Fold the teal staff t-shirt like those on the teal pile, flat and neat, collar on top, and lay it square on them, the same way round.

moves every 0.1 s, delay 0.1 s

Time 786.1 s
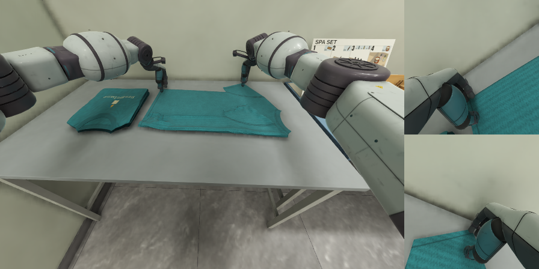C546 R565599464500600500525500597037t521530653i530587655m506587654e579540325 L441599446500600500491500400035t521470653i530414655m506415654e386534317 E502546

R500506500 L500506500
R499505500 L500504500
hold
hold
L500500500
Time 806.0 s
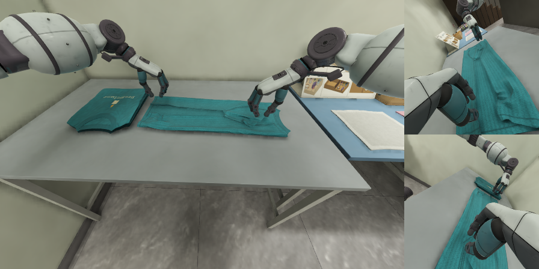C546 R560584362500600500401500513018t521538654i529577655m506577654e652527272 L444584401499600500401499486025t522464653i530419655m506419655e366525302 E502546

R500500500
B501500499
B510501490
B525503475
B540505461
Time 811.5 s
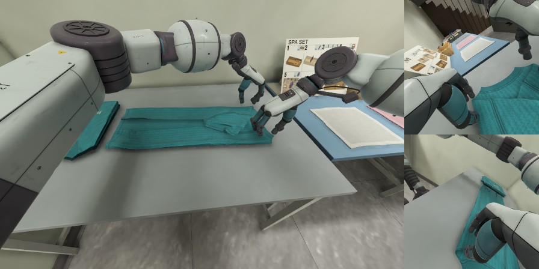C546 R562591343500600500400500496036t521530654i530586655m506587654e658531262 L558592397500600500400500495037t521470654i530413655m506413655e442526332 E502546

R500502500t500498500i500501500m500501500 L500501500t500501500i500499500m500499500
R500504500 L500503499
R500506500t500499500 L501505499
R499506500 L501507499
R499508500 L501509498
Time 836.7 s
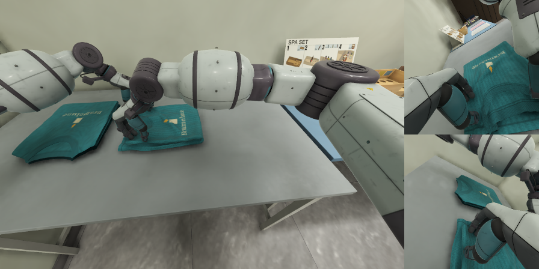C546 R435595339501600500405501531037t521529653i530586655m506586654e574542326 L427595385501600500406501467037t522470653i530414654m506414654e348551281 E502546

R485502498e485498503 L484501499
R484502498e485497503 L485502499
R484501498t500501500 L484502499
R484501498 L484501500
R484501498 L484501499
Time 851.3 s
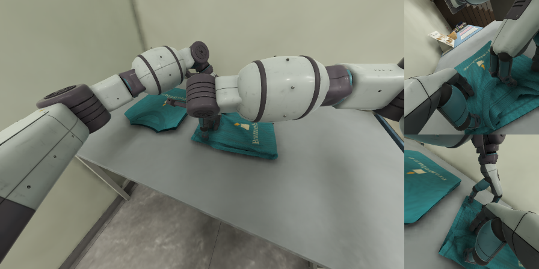C546 R506600351500600500540500591049t521523653i530592655m506592655e609534313 L521600390500600501405500530052t521478654i530406654m506406654e415557327 E502546

L499503500
Li499500500
Ri500500499 L500502500
Rt500499500i500498499m500501500
Rt500503500i500496499m500499500
Rt500508500i500494500m500498500
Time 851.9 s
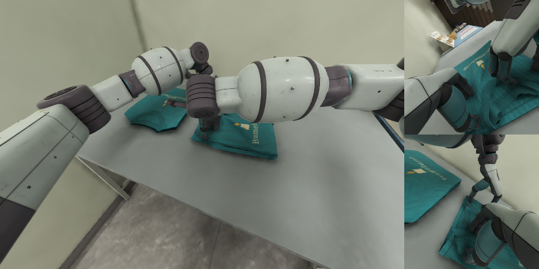C546 R506600351500600500540500591048t521524652i530591654m506592654e609534313 L521600390500600501405500530053t521479653i529406655m506406654e414557327 E502546

Rt501513499i500491499m500496500
Ri500492499m500496500
Rt500505500 Li501500499
Rt500500501i500498500m500498500
Rt500498501 Lt501500501
Rt500498500m500498500
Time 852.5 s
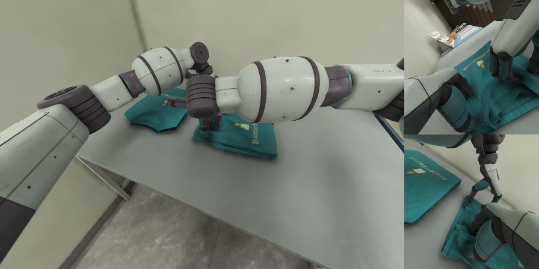C546 R506600351500600500540500591032t522533653i530583654m506587654e609534313 L521600390500600501405500530053t521479653i530406654m506406654e414557327 E502546

hold
Rt500498501i500500501 Li500500501
Rt500498501m500499501 Lt501500500
hold
Ri500499500m500498500
hold
Li499499500
R500502501t500505499i500496499m500497500 L500502500t500496500i500504500m500503501
R500503502t501513497i500491498m500495499 L501503500t500494500i500506500m500505500
R501503502t502521495i500486497m500492498 L503503500m500505500
R501502502t502520494i500487496m500493497 L503503500t500495500i500506500m500506500
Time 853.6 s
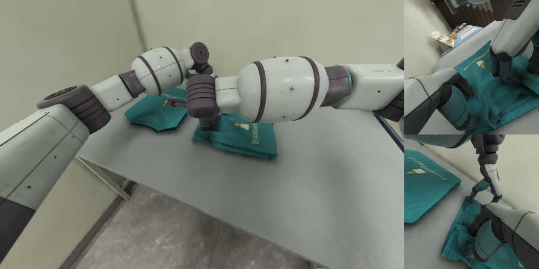C546 R506600352500600500541500591022t522538652i530578654m506582654e609534313 L521600390500600501405500530045t522475654i530410655m506409655e415557327 E502546

R501502502t501515496i500489497m500494499 L503503500t500495500i500506500m500505500
R501503503i499490497m500495499 L502503499t500494500i500506500m500505500
R501503503t501510497 L502504500t500494500i500507500m500505500
R501503503t501512496i500489497m500495499 L502504500t500493499i500507499m500505500
R501503503i500489497 L503504500t500493499i500507499m500505500
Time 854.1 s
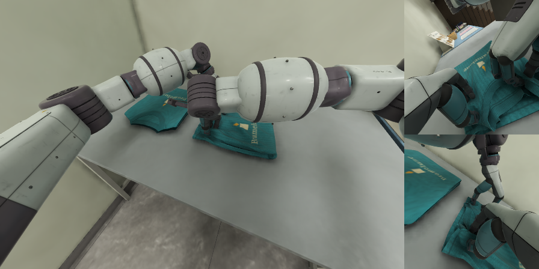C546 R507600353500600500540500591007t523547650i529573653m506576652e610534313 L523600389500600501405500530032t522469654i530418655m506417655e416557327 E502546

R502503504t501513496m501495499 L502504500t500493499i500507500m500505500
R502503504t501514495i499489496 L502503500m500505500
R502503504t501515495m500495499 L502503500t500495500i500506500m500505500
Ri500488496 L503504500t500495500i500508499m500505500
R502503503 L503504500t500494500m500505500
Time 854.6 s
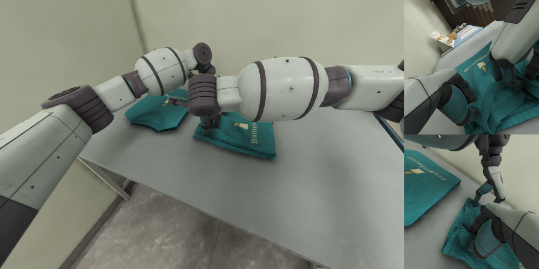C546 R507600354500600500540500592006t523546651i529572653m506574653e610534313 L524600389500600501405500530019t522464654i530425655m506423655e416557327 E502546

R502503503t501516495m501495499 L502504500t500496500i500507500m500505500
Ri500488496 L502504500t500498499i500506500m500505500
R501504502 L502504500i500507499m500506500
Rt501517494i499487496m500495498 Li500508499m500506500
R501503502m500494498 Lm500506499
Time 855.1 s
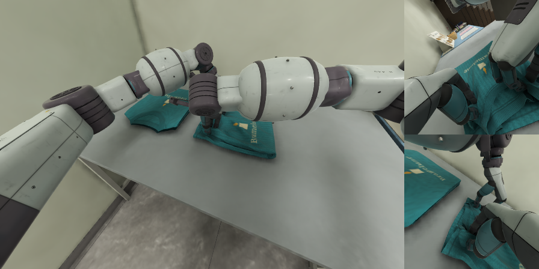C546 R507600355500600500540500592005t523546651i530571654m506573653e610534313 L525600389500600501405500530011t521464654i530434655m506431655e417558328 E502546

Lm500506499
Rt501518494i500487495 Lt500496499i499502499m500501499
Lt501487497i499507497m500503498
Rm500494498 Lt501479494i499513495m501506497
Ri500486495 Lt502474492i499516494m501508497
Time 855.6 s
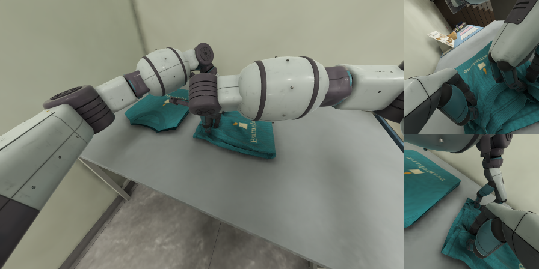C546 R507600355500600500540500592005t523546652i530571654m506572654e610534313 L525600388500600501405500530002t522460653i530439654m506436654e417558328 E502546

hold
Rt501519494 L500504501t502477492i498516493m500506497
Rt501519493 Lt502476492m500506497
hold
Rt501520493m500493497
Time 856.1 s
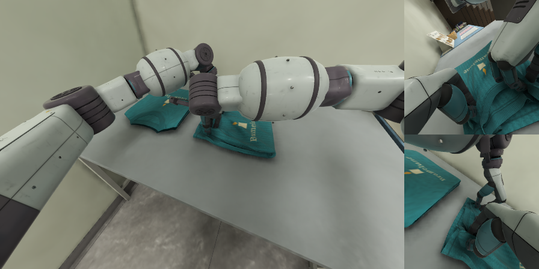C546 R507600355500600500540500592005t523546652i530570654m505572654e610534313 L525600388500600501405500530000t520457653i526439654m506439653e417558328 E502546

Lm501506497
hold
Ri499485494
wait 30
R501501501 L501501501
R501498501 L501498501
R502495501 L501495501
R502492501 L501492500
R501489500 L501489499
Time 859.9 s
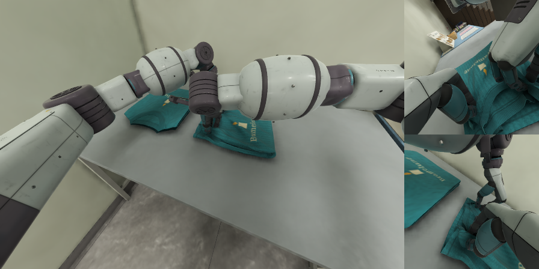C546 R508598354500600500540500591004t523546652i530570654m505572654e611533312 L525599388500600501405500530000t520457653i526439654m506439653e417557327 E502546

R501487500 L501487499
R501487499 L501486500499500500500
R501487500 L501486500
R501488500e501491499 L501488500
R501489500e500490499 L501489500
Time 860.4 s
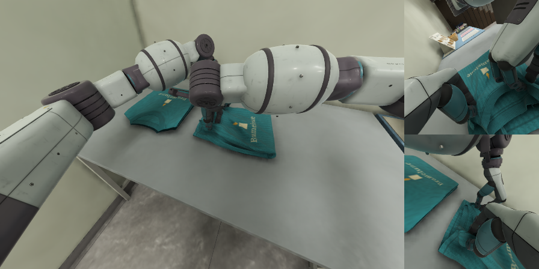C546 R508592354500600500540500591004t523546652i530570654m505572654e611530312 L526592388500600500405500530000t520457653i526439654m506439653e418554328 E502546

R500491499 L501491500
R500493500 L500493500
R500497500 L500497500
hold
R500500500
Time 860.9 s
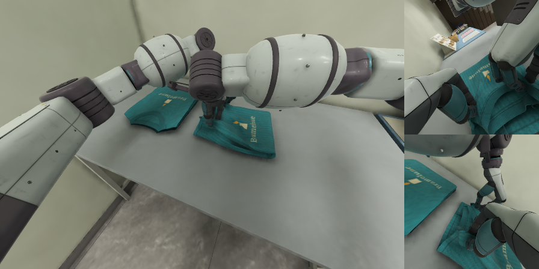C546 R508589354500600500540500591004t523546652i530570654m505572654e612528311 L526589388500600500405500530000t520457653i526439654m506439653e419552328 E502546

hold
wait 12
R500502500 L500502500
R499505500 L499505500
R499507500 L499508500
R499508500 L498509501e497501499
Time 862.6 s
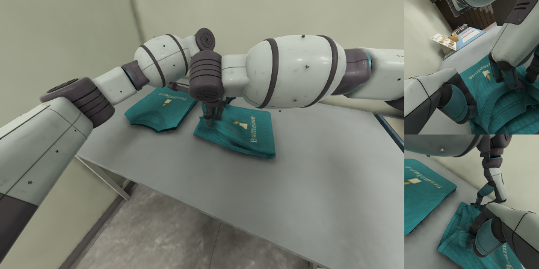C546 R508590354500600500540500591004t523546652i530570654m505572654e611529312 L526590388500600500405500530000t520457653i526439654m506439653e418553328 E502546

R499509500 L499510501
R498510500 L498510501
R498511500 L499511500
R499511500501500501500 L498511500
R499510500 L499510500
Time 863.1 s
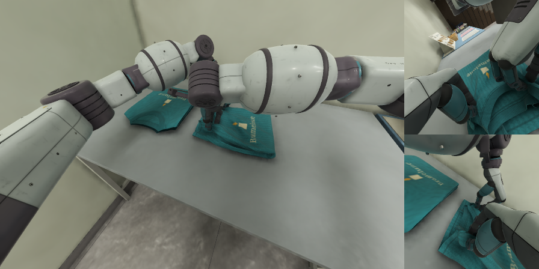C546 R507594354500600500540500591004t523546652i530570654m505572654e611531312 L525595388500600500405500530000t520457653i526439654m506439653e418555328 E502546

R499509499 L499509500
R499507499e497500501 L499507501
R499506500 L499507501
L499504500
hold
